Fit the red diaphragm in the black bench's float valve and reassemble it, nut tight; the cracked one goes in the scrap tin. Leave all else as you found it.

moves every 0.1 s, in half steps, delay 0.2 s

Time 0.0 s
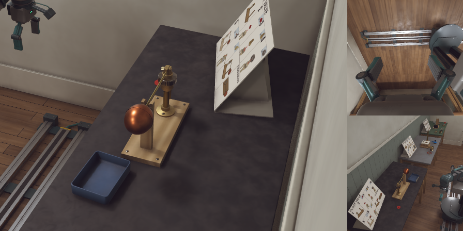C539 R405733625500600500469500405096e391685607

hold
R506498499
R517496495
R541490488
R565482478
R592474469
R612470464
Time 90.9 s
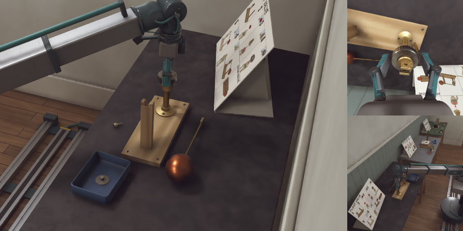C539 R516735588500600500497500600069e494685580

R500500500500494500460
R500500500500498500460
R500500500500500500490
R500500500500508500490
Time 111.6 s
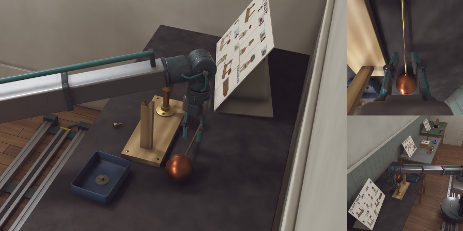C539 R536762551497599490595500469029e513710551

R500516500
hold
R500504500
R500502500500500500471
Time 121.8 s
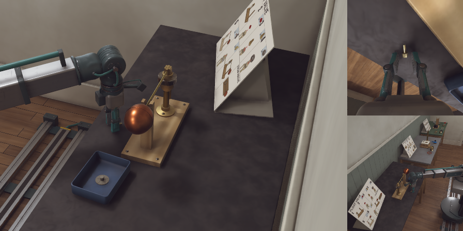C539 R476770571500600500545500411022e452716563

hold
hold
hold
hold
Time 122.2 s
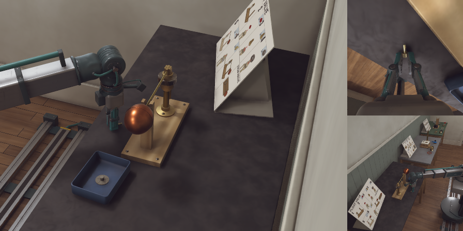C539 R476770571500600500545500411011e452716563

R500488500
R502472502500502500500
R507446507500512500500
R515422516500526500500
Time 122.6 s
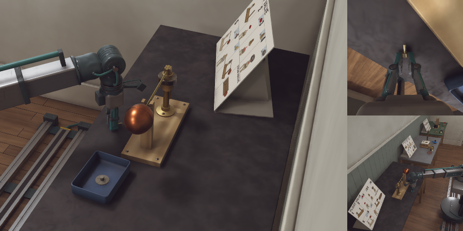C539 R476769571500600500544500410011e452715563

R527406530500538500500
R539400541500546500500
R550400551500550500500
R557404556500552500500
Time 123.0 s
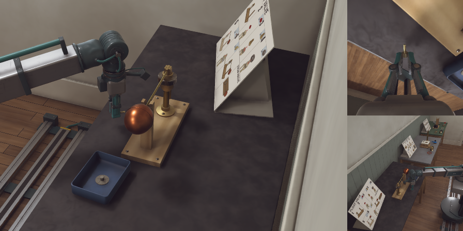C539 R479755575500600500528500404011e456703566

R562408559500552500500
R566412559500552500500
R572416558500552500500
R575420553500550500500
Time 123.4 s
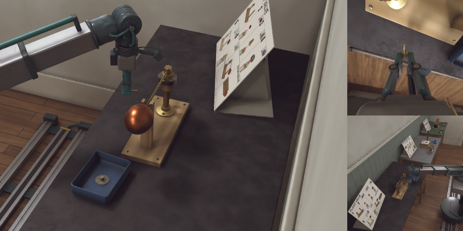C539 R489740584500600500500500400011e466690575

R573434541500544500500
R567452528500536500500
R552472512500524500500
R539486502
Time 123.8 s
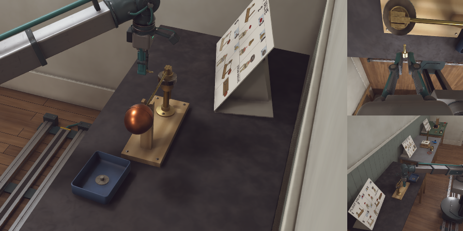C539 R500729592500600500474500403011e478679582

hold
hold
hold
hold
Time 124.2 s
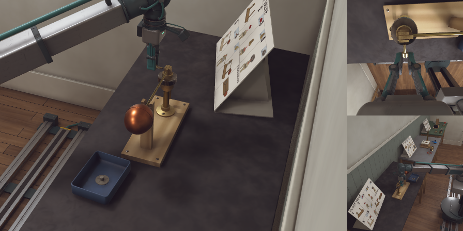C539 R505727592500600500469500405011e483678583

R502500500
R504500499
R508500497
R512500496
R514500496
R514500496
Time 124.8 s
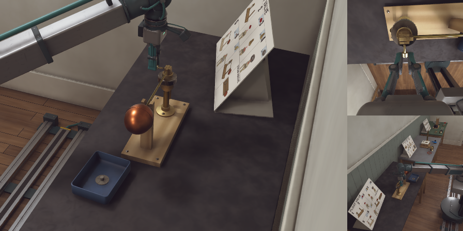C539 R506727591500600500469500405011e484678582

R512500496
R512500496
R514500496
R513500494
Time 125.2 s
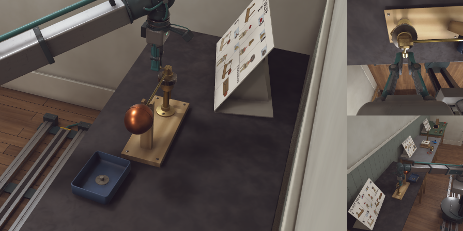C539 R508727591500600500469500405011e486678582

R513500494
R512500496
R512500496
hold
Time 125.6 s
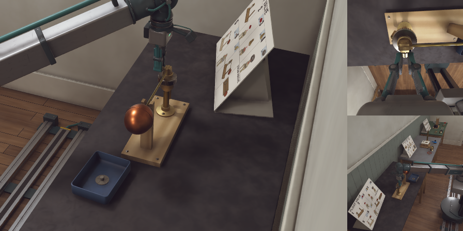C539 R511727590500600500469500405011e488678581

hold
hold
R504500499500500500518
hold
hold
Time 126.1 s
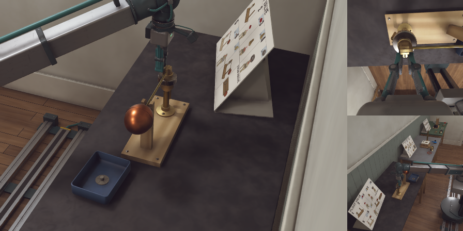C539 R511727590500600500469500405011e489678581

hold
hold
hold
R498496500
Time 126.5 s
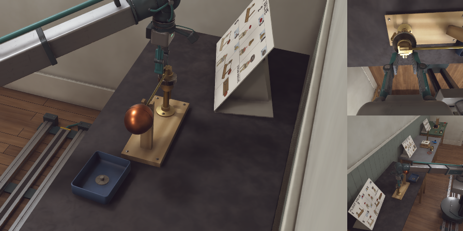C539 R512727590500600500469500405029e489678581

R498486500
R498472500500500500540
R496452501502500500540
R488438504500500500540
